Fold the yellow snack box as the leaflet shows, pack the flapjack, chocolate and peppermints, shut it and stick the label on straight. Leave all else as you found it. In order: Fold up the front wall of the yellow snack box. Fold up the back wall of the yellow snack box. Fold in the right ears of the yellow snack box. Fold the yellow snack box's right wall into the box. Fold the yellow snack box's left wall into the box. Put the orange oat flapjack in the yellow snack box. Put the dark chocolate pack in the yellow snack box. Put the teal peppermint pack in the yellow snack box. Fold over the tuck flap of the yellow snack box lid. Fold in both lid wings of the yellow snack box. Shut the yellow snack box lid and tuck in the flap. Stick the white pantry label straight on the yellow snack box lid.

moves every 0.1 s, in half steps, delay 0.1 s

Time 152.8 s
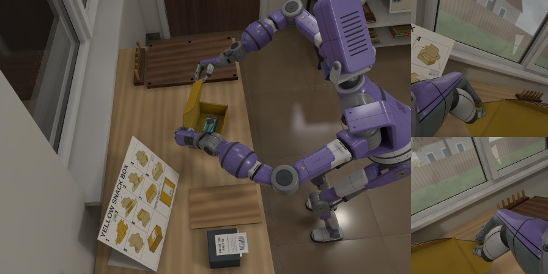C553 R473814565450557434419497558000t516539624i522551625m503552626r488554622e580766614 L459814497483556581598503519000t515459624i517447625m504446625r488445621e553793419

R506500499497528500500 L506502499501470498500
R507502498497528500500 L508502499501470498500
R509502495498528499500i498488494m502490495r501494497 L510504500501470498500
R513502493498528499500 L513504500500470500500e507526511
R515502491498528499500e486514492 L516504502500470500500e504524514
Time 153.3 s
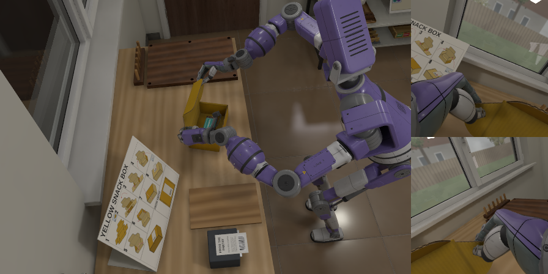C553 R475814564435556448436497577000t515539624i521551625m504552626r488555622e578769614 L461814497462556574590503544000t514459624i517447624m504446625r488444622e555800420

R514502488497530500500e483522489 L518504504501470498500e503524518
R514502486497530500500e478524485 L521504506501470498500e501524524
R515502481498528499500e472524480 L523504510501470498500e499522530
R516502474498528499500i499489495m500490495e469526475 L523504516501470498500e497522536
R512502469497528500500e462528467 L525504523501470498500e492518545
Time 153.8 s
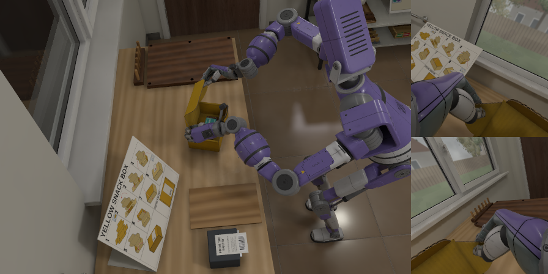C553 R479814561424555466458498591000t515539624i521551625m504552626r488555622e572775610 L466814498444555561575503566000t514459624i517447624m504446625r488444622e555806427

R507502462499526502500e457532461 L524504531501470498500t503475489i502516493
R504502457500524500500e453534453 L522504540501474498500
R501502457498524499500t503526488i500487494r500498499e454534448 L519504543501476498500i503518492r500502499
R498502468 L514504531501486498500
L506502518t501475488i502517492m501506497
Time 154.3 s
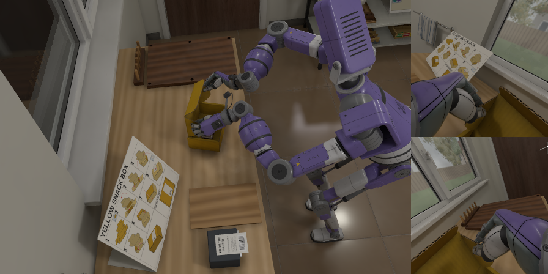C553 R480814554418555483479498598000t517540624i522554625m503551625r488550620e563783599 L470815504430555547557502582000t517459624i521445625m504448624r488449620e553809439

R497500488499498502500t500525488m501493496 Lt499475488i499515494
L504500514501504498500
Lt498476488i500518492
R500502490t499523490i497487495m502494497 L504502514502504501500t497479490i500515494m500506497
R511508486501500508500t498518493i497489496m501495498r500501501e499522494 L516506512504500508500t495483493i498510496m500505498r500499501
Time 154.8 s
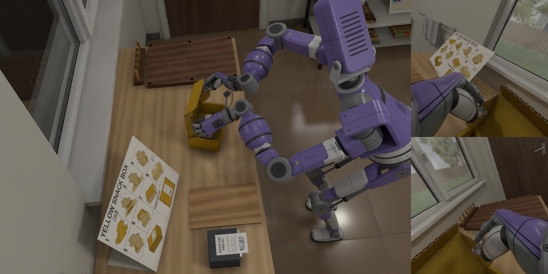C553 R480815554418555484480498598000t518540624i522554626m504551625r488550620e562783599 L470815504430555546556502583000t520459624i526445626m504448624r488449620e553809440

R522516482503504518500t497515494i498491496m501495498e502544488 L528514512505496517500t493485494i495507497m500502499
R526522483503504522500t497513495i499492497m500495498e506552489 L532522508505498522500t494488495r500499501
R525526484503500525500t497511496m501496498e513554493 L532526505506500525500t495490496m500503499
R526530487506498525500t497510496i500493498e519560495 L530530504506502525500t495492497
R526534487506496525500i500494498e526568493 L527532504504504527500m500503499
